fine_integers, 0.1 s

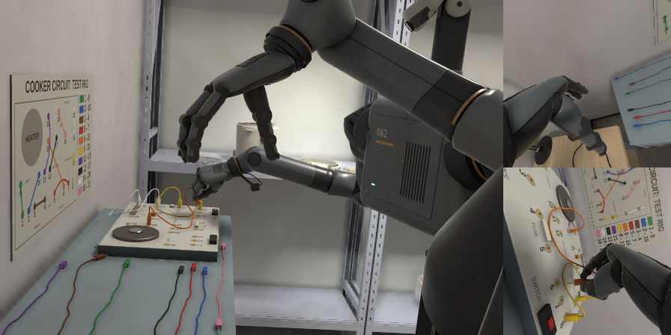R 335 -692 93, 29 -55 -78, 96 18 23, 0, tips 15 37 123, 24 56 125, 6 45 63, -14 42 56. L 547 183 372, 0 0 -100, -100 0 0, 96, tips 17 13 122, 29 -106 123, 6 -107 125, -18 -107 121. Base. Camera 769 811 468, -37 -91 -17, -93 36 8
33521,-69248,9349,16640,18540,-3074,0,1497,3685,12315,2429,5590,12462,560,4484,6347,-1353,4248,5635,54676,18319,37240,22212,-22212,-1,9600,1693,1269,12195,2906,-10599,12348,560,-10691,12459,-1799,-10701,12100,0,0,0

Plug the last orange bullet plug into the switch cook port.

33483,-69348,8036,16652,18490,-3082,17,2197,4785,12015,2329,4590,12062,560,4486,6339,-1353,4348,5635,54704,18372,37216,22212,-22211,-2,9600,1693,1269,12195,2906,-10599,12348,560,-10691,12459,-1799,-10701,12100,-1,-1,-2
